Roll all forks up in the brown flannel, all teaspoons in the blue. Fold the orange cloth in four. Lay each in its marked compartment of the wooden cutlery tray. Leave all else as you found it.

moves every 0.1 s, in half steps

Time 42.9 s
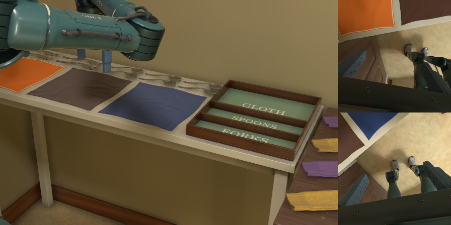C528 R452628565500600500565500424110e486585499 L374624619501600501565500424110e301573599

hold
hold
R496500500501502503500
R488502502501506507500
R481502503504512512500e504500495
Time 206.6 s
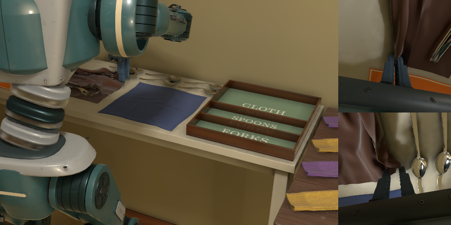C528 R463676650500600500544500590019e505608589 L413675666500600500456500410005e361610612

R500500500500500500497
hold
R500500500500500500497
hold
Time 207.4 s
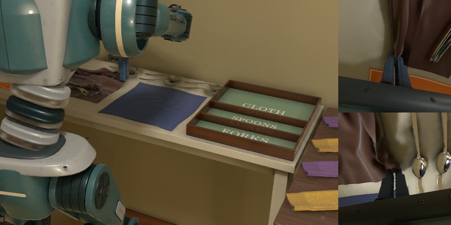C528 R463676650500600500544500590004e505608589 L413675666500600500456500410005e361610612

R500500500500500500505
hold
R500500500500500500497
hold
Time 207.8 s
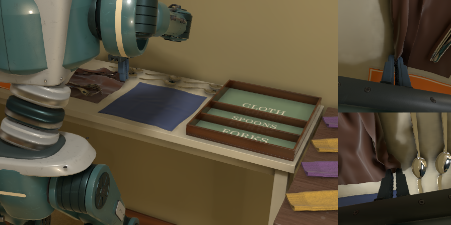C528 R463676650500600500544500590006e505608589 L413675666500600500456500410005e361610612

hold
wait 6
R501500498
R503500497
R508500497
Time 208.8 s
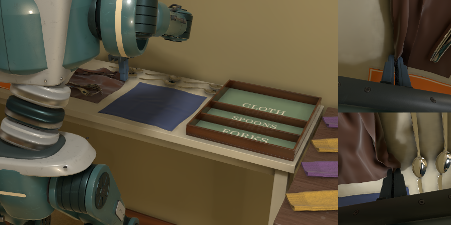C528 R464676649500600500544500590002e506608588 L413675666500600500456500410005e361610612

R509498493
R512498492
R516500493500500500500
R518502492
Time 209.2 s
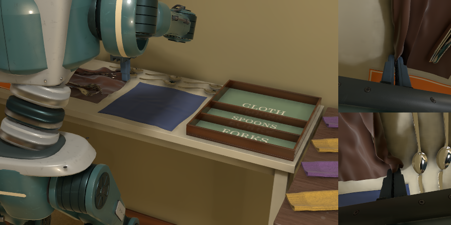C528 R465675648500600500544500590002e509608587 L413675666501600500456500410005e361610612

R519502491
R516500492
R514500493
R510500496
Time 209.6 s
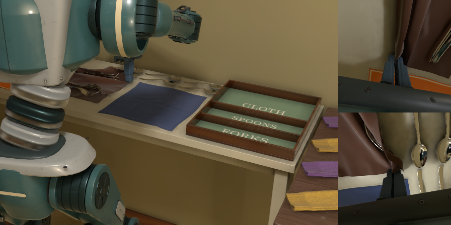C528 R468675646500600500544500590002e512608586 L413675666500600500456500410005e361610612

R508500497
hold
hold
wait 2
L497500503500502500500
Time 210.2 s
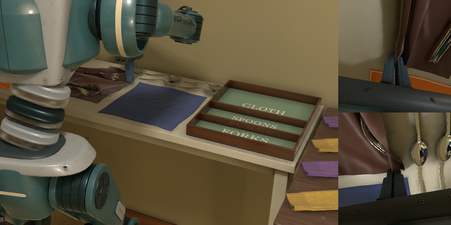C528 R469675646500600500544500590002e513608586 L413675666500600500456500410005e361610612

L497498503500506500500
L498498504499510502500
L500496504501512503500
L500494504502516501500
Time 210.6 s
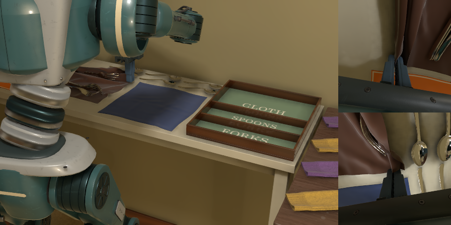C528 R469675646500600500544500590002e513608586 L413674666500600500449500414004e362609612

L501494503500518500500
L503496503500518500500
L503496503500516500500
L501496503499512502500
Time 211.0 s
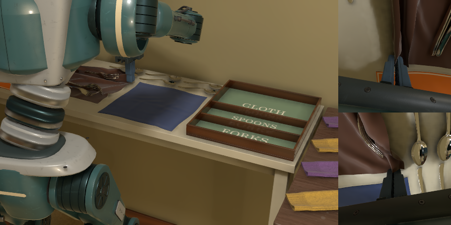C528 R469675646500600500544500590002e513608586 L414673667501600500439500421005e362609613

L499498502499508502500
hold
L500500500500502500500
hold
hold
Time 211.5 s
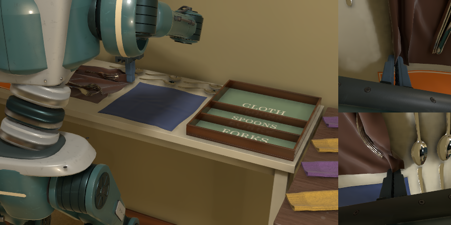C528 R469675646500600500544500590002e513608586 L414673667500600500436500423005e363608613

L501502503500494500500
L503506508500486500500
L508512512500478500500
L509514515502474501500
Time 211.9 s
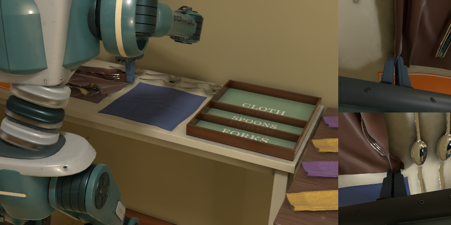C528 R469675646500600500544500590002e513608586 L415674668500600500444500417004e366609613

L508512512502476501500
L505508509500482500510
L502504505500490500505
L503502503500496500511
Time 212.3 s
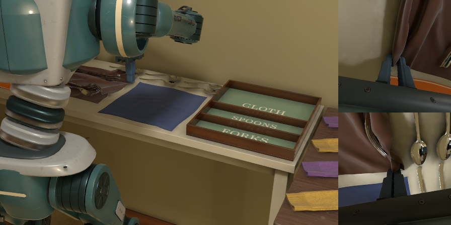C528 R469675646500600500544500590002e513608586 L416676670500600500455500410013e369609613

L502500501
L500498500
hold
hold
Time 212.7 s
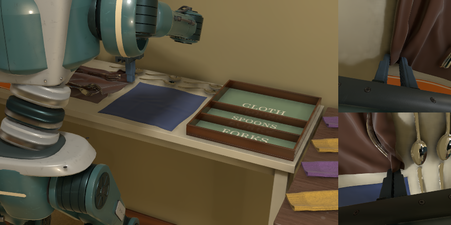C528 R469675646500600500544500590002e513608586 L417676671500600500456500410020e370609613

hold
hold
hold
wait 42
L500500500500500500510
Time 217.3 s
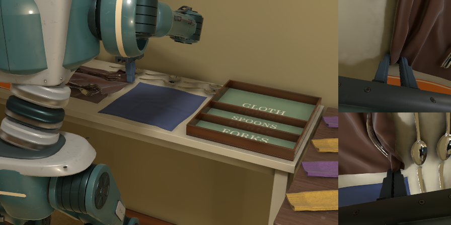C528 R469675646500600500544500590002e513608586 L417676671500600500456500410020e370609613

L500498500
L500494500
L503480499
L505466498
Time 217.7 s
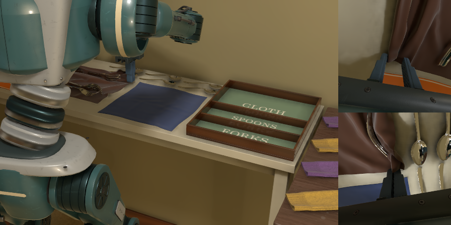C528 R469675646500600500544500590002e513608586 L417673670500600500456500410030e369609613

L506460496
L509460493
L518472488
L530486480500500500497
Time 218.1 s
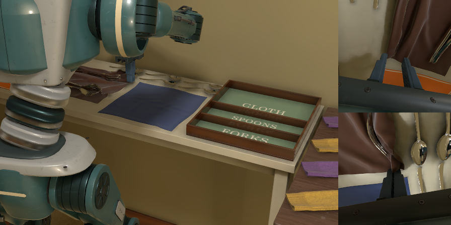C528 R469675646500600500544500590002e513608586 L419666669500600500456500410030e368606614

L546494473
L555496466
L558496463
L555498466e529498499
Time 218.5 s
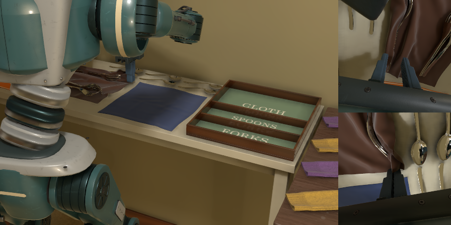C528 R469675646500600500544500590002e513608586 L430665662500600500456500410027e372607614

L543500474
L531498482
L515500491
hold
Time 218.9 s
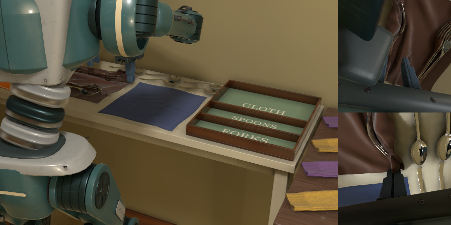C528 R469675646500600500544500590002e512608586 L437665658500600500456500410027e377607613

L500500500
hold
L499500502500500500497
L491502505
L480504511
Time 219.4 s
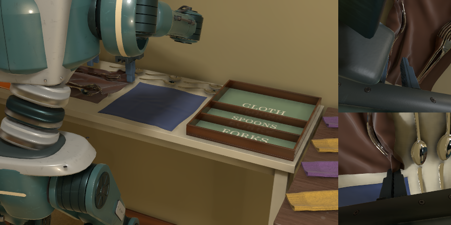C528 R469675646500600500544500590002e512608586 L437665658500600500456500410024e376607613

L468508519
L460512525500500500497
L454514527
L455512525
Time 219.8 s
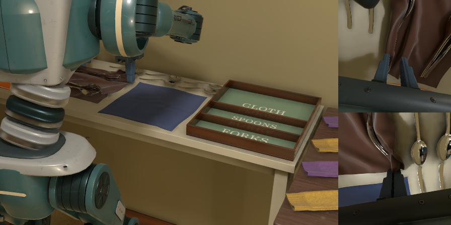C528 R469675646500600500544500590002e512608586 L428667663500600500456500410021e372607613

L464510520
L477506514
L488504508
hold
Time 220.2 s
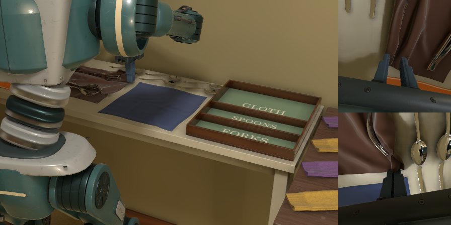C528 R469675646500600500544500590002e513608586 L423669666500600500456500410021e370607613

hold
hold
L495504502500500500497
L490508504
L487512505500500500497
